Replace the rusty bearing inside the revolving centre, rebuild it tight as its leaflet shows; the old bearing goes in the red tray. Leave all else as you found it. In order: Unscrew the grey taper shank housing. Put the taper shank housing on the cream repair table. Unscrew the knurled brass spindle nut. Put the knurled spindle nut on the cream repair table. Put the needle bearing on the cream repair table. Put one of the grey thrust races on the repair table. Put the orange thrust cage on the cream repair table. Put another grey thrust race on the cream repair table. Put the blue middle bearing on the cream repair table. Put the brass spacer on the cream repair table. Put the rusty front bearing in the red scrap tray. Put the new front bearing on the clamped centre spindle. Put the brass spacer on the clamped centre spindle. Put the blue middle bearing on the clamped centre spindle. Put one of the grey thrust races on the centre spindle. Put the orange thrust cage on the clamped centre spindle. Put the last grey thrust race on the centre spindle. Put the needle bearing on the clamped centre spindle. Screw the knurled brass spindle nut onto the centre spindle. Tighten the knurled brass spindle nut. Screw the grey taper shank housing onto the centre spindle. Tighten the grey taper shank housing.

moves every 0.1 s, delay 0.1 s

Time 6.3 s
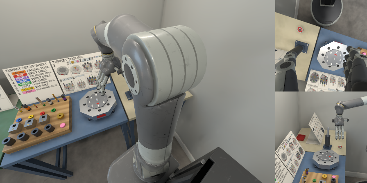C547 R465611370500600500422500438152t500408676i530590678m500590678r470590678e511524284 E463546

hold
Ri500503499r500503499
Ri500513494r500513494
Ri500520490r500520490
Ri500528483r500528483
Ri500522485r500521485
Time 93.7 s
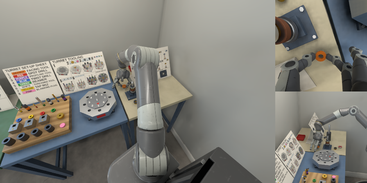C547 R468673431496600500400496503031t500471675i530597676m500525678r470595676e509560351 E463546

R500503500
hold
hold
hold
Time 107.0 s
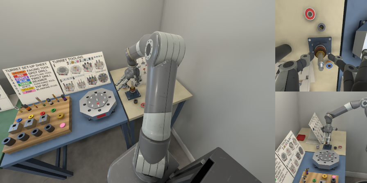C547 R489655411497600499405497468044t500465676i530624657m500533678r470623658e522540330 E463546

R500502500
R500500500
hold
Rt500504500m500495500r500502498
R500501500t500505500
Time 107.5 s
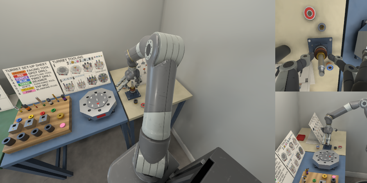C547 R489657411497600499405497468044t500465676i530624657m500533678r470623659e522541330 E463546

R500502501t500505500m500494500
Rt500505500m500494500
Rt500505500m500494500
Rt500499500m500494500
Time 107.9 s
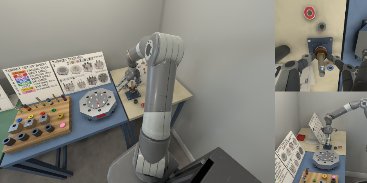C547 R489657412497600499405497468033t500470676i530624657m500526679r470622659e522541331 E463546

Rt500499500m500494500
R500501500m500494500
Rm500493499
Rm500493499
R501501500t500502500m500496499
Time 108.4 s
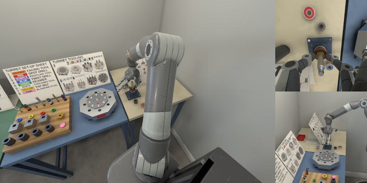C547 R489657412497600499405497468028t500470676i530624657m500522679r470622659e522541331 E463546

Rt500505499i500497503m500491497r500501499
Rt500508498i500493506m500486495r500497503
Rt500509497i500493506m500484494r500493506
R502500501i500492506m500484494r500491507
Ri500492506r500491506
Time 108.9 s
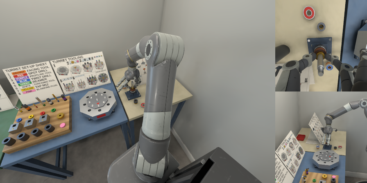C547 R489657412497600499405497468026t500472675i530619662m500521679r470619662e522541331 E463546

R501498501t500507498i500492506r500493505
R501492500i500492505r500494504
R502485500i500492505m500483494r500493505
R501477500i500492505r500495503
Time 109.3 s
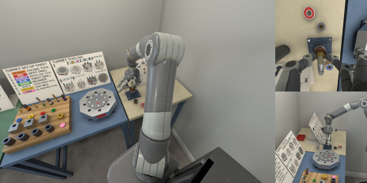C547 R489656411497600499405497468024t500473675i530610668m500520678r470609669e522540330 E463546

R501472500i500492505m500485494r500498501
R501470500i500493504r500502498
R501471500
R502473499
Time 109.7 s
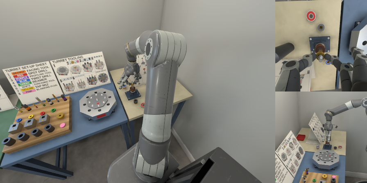C547 R489644411497600500405497468024t500473675i530600674m500520678r470601675e522537326 E463546

R502477497
R503490488500498500500t500508498i500498501m500486495
R505504479499495500500
R509517470499493500500
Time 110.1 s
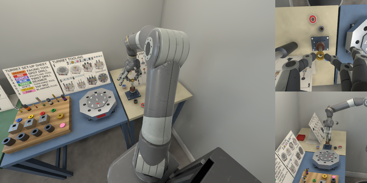C547 R490636409497600500406497467024t500472675i530598675m500519678r470601674e521535320 E463546

R510527465500492500500
R509534466500492500500
R508539472500492500500e507499495
R507544480499495500500
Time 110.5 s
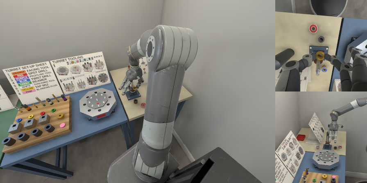C547 R494647396497600499410497457024t500472676i530597676m500519678r470601674e522531313 E463546

R505545486
R501537493
R500528497
R500518499
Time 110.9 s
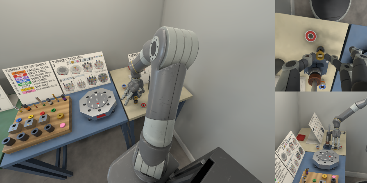C547 R497666389497600498412496453024t500472676i530597676m500519678r470601674e525534320 E463546

R500511499
R500505500
hold
hold
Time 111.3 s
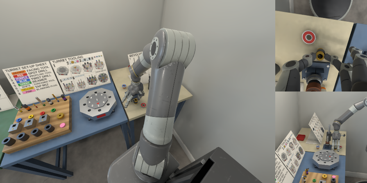C547 R497671389497600498412496453024t500472676i530597676m500519678r470601674e525535322 E463546

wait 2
R500499500t500505499m500492498r500504498
Rt500501500m500499500r500501500
R500498500t500499500m500501500
R500497500t500497500m500502500
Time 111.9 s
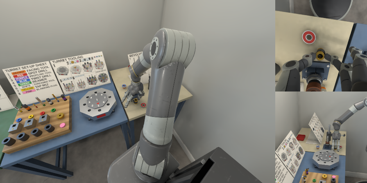C547 R497671389497600498412496453026t500471676i530597676m500521679r470603674e525535321 E463546

R500492500t500496499m500503499
R500486502t500494500i500505497m500508500r500505497
R497479510501502500500t500490500i500515491m500514500r500509495
R494475520501504500500t500493500i500520487r500513491
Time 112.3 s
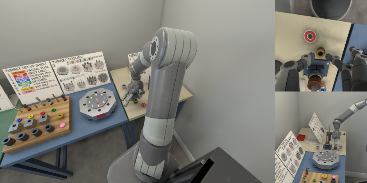C547 R497666390497600498412497453036t500467676i530599674m500526678r470602674e525534319 E463546

R490475531500506499500t500496500r500516488
R489478537500508498500i500513490r500511492
R489484537500509498500i500509493r500512491
R490489532501508498500
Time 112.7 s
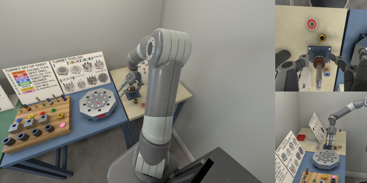C547 R492655403499600499407499462051t500461676i530619661m500536678r470618663e523536322 E463546

R494500522501505499500i500503497r500505496
R496510512
R498514505i500501499
R500513501
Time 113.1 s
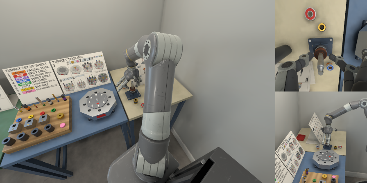C547 R489657412500600500405500468051t500461676i530624657m500536678r470624658e521541331 E463546

R501508499
hold
R500500500
hold
Rt500504500m500495499
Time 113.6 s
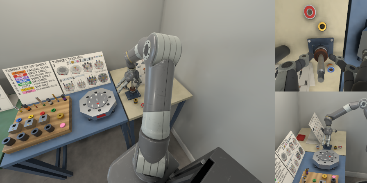C547 R489660412500600500405500468051t500461676i530624657m500536678r470624657e521541332 E463546

hold
R500501500t500505500m500495500
Rt500505500m500496500
Rt500501500m500499500
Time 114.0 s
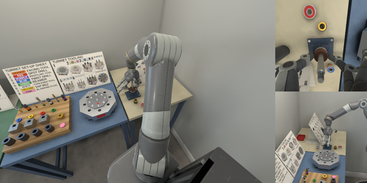C547 R489660412500600500405500468044t500465676i530624657m500532678r470624657e521541332 E463546

Rt500505499i500497503m500491498r500498502
Rt500510497i500493506m500483495r500494505
Rt500514496i500493506m500478493r500493506
Ri500492506r500492506
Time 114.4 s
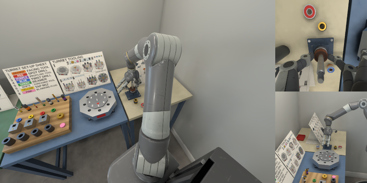C547 R489660412500600500405500468041t500466675i530619662m500530678r470620661e521542332 E463546

Rt500515496i500492506m500478493r500492506
R500498500i500492506r500492506
R500491500i500492505r500492505
R500483500i500492505r500492505
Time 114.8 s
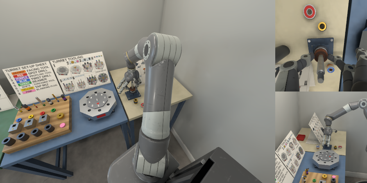C547 R489659411500600500405500468040t500466675i530611668m500530678r470612667e521541332 E463546

R500475499i500492505r500492505
R500470500i500492505r500492505
R500468500i500493504
R500468500
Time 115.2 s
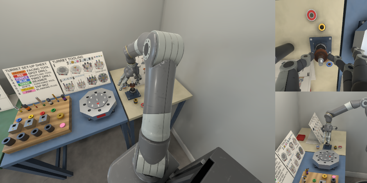C547 R489646412500600500405500468040t500466675i530600674m500530678r470601674e520538326 E463546

R499469500
R497471498
R486475490
R474481482500498500500i500498500
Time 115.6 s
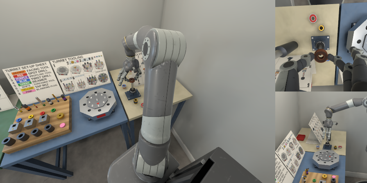C547 R488635411500600500405500468040t500466675i530598675m500530678r470600675e520536322 E463546

R463486475500497500500
R457491470499497500500i500498501
R455493469499497500500
R454494469500497500500
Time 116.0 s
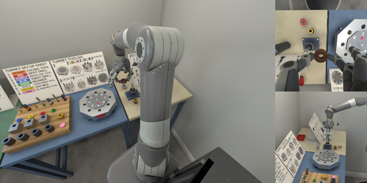C547 R469629397500600500407500464040t500466675i530596676m500530678r470600675e514531314 E463546

R455493469500497500500
R455493469500497500500
R455493469500497500500e492498494
R455493469499497500500
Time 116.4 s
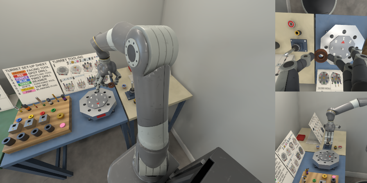C547 R450626383500600501409500460040t500467675i530596676m500530678r470600675e509529309 E463546

R456493469499497500500
R455493469500496501500
R455493469500496501500
R455492469500497501500
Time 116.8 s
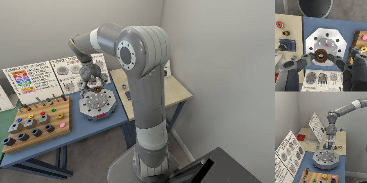C547 R432624371500600501411500455040t500467675i530596676m500530678r470600675e505529308 E463546

R455493470499497500500
R455493470500497500500
R455494469500497501500
R455493468500497501500
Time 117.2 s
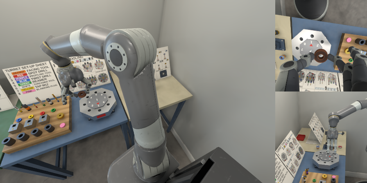C547 R413621357500600501413500451040t500467675i530596676m500530678r470600675e498531309 E463546

R455493469500497500500
R455493470499497500500
R455493470499496501500
R456493469500496501500
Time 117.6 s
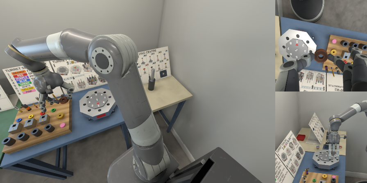C547 R391617341500600500415500447040t500467675i530596676m500530678r470600675e484537313 E463546

R456493469500497501500
R457494470500497501500e467517503
R463497475500497500500
R472500481500498500500
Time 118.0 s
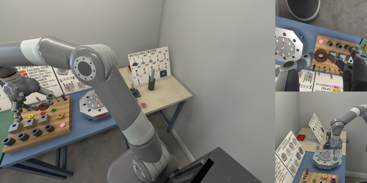C547 R372615328501600500418500443040t500467675i530596676m500530678r470600675e470544313 E463546

R482505487
R490508493500499501500
R496506498
R499501500500500501500
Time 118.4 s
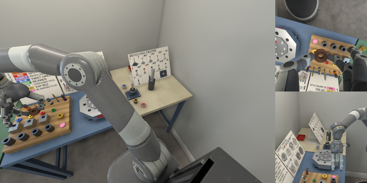C547 R367618324501600500419500441040t500467675i530596676m500530678r470600675e465547313 E463546

hold
hold
hold
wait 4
R501497500
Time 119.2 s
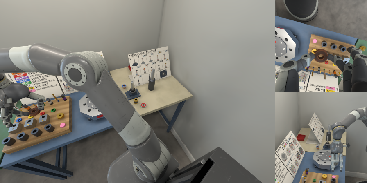C547 R367618324500600500419500442040t500467675i530596676m500530678r470600675e465547313 E463546

R501490500e500491501
R500482500e500482501
R500477500e499478500
R500475500e499479499
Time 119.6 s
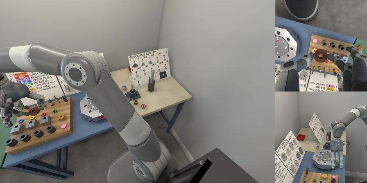C547 R367617324500600500419500442040t500467675i530596676m500530678r470600675e465548313 E463546

R500476500e500479499
R500481500e500480500
R501489500e500484501
Re500492501
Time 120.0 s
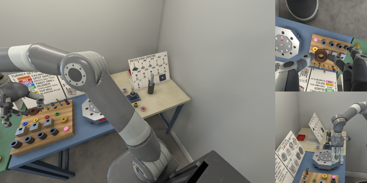C547 R367617324500600500419500442040t500467675i530596676m500530678r470600675e465548313 E463546

hold
hold
hold
hold
B500500499
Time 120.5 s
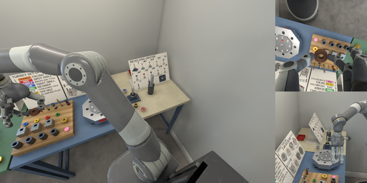C547 R367618324500600500419500442040t500467675i530596676m500530678r470600675e465547313 E463546

B500500494
B500500487
B500500481
B500500475
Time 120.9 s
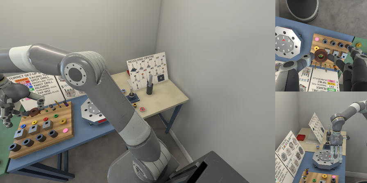C547 R367618324500600500419500442040t500467675i530596676m500530678r470600675e465547312 E463546

R500499501 B500500468
B500500462
R501500502 B500500457
B500500452
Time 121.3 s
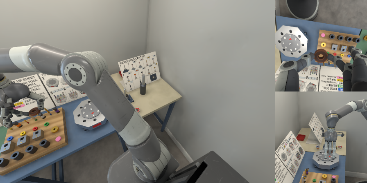C547 R367618324500600500419500442040t500467675i530596676m500530678r470600675e464547312 E463546

B500500447
B500500442
B500500437
R501499501 B500500433
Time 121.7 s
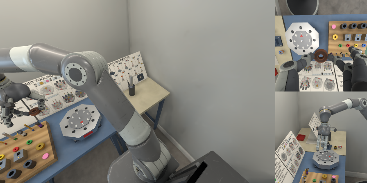C547 R367618324500600500419500442040t500467675i530596676m500530678r470600675e464547312 E463546

B500500429
B500500426
B500500423
B500500421
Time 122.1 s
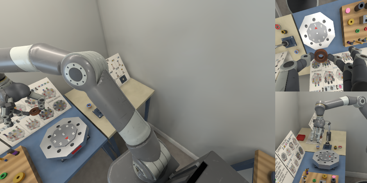C547 R367618324500600500419500442040t500467675i530596676m500530678r470600675e464547311 E463546

B500500419
B500500418
B500500417
B500500416
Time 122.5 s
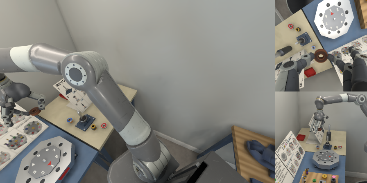C547 R367618324500600500419500442040t500467675i530596676m500530678r470600675e464547311 E463546

B500500416
B500500416
B500500417
B500500420
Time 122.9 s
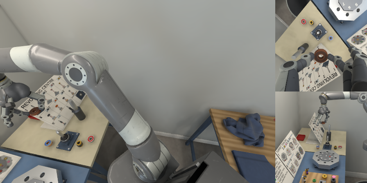C547 R367618324500600500419500442040t500467675i530596676m500530678r470600675e464547311 E463546

B500500422
B500500424
B500500427
B500500430
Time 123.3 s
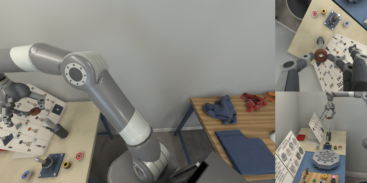C547 R367618324500600500419500442040t500467675i530596676m500530678r470600675e464547311 E463546

B500500434
B500500439
B500500444
R500499499 B500500448
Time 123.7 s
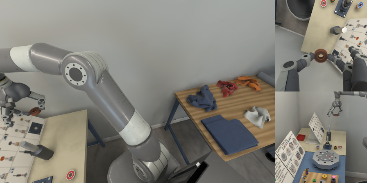C547 R367618324500600500419500442040t500467675i530596676m500530678r470600675e464547312 E463546

B500500453
B500500459
B500500465
B500500471
